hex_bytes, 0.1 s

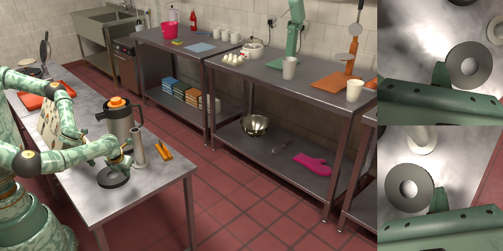R -327 856 1035, 12 94 31, 93 0 -37, 0. L -501 853 1114, 14 94 31, 93 -2 -36, 0. Base. Camera 925, -3 52 85, 100 6 0

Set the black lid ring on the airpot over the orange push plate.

7FB7FD83A800800800FFC7F4800835800800800FF0800800800
